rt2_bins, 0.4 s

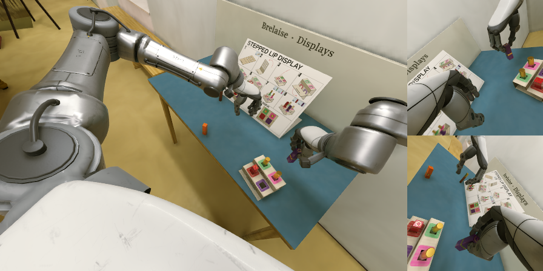R 511 -126 181, 13 -16 -98, 86 52 2, 15, tips 16 36 134, 24 67 136, 6 67 136, -11 61 131. L 591 99 193, 0 0 -100, -58 81 0, 38, tips 14 -24 134, 25 -78 135, 6 -77 135, -12 -78 132. Base. Camera 120 35 647, 51 28 -81, 48 -88 0

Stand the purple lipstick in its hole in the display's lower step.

0 72 161 139 130 127 186 255 127 128 128 128 128 128 128 128 128 128 128 128 128 128 128 128 128 128 162 128 128 128 128 128 128 128 128 128 128 128 128 128 128 128
